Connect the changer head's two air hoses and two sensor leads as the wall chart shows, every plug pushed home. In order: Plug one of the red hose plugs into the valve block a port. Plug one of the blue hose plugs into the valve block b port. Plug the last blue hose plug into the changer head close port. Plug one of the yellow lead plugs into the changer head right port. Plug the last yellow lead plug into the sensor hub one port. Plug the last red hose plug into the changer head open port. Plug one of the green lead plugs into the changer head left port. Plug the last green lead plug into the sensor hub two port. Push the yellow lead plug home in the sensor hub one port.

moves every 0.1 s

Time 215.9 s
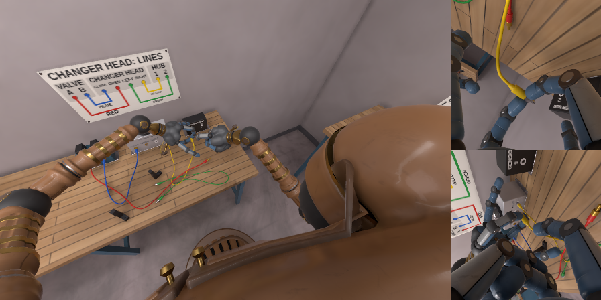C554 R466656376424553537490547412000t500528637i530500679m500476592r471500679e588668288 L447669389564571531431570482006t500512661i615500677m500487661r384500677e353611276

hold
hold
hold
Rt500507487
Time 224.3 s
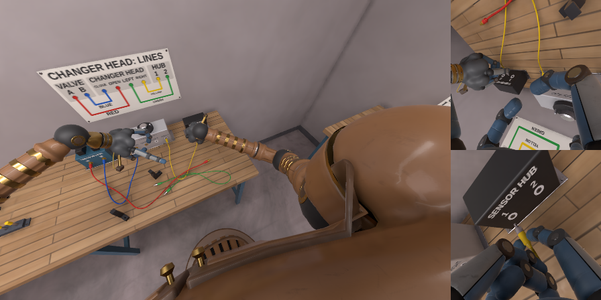C554 R446688414471575560532567433000t500528637i514500681m500476592r487500680e564651339 L399651362539579548450562439025t500522663i646500658m500477663r355500659e329593233

R501507500
hold
hold
hold
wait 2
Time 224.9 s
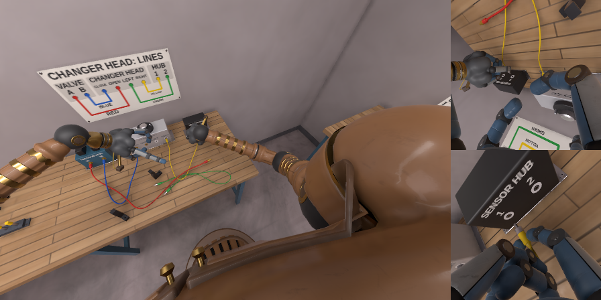C554 R446690414471574560532567433000t500528637i514500681m500476592r487500680e564651338 L399651362539579548450562439025t500522663i646500658m500477663r355500659e329593233

L502499500
hold
L502500500
hold
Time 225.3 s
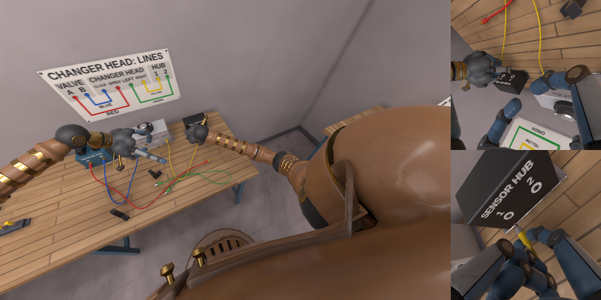C554 R446690414471574560532567433000t500528637i514500681m500476592r487500680e564651338 L400651363539579548450562439025t500522663i646500658m500477663r355500659e329593234

L501499499
R500499500
R498498504497499499500
R496497507495499498500
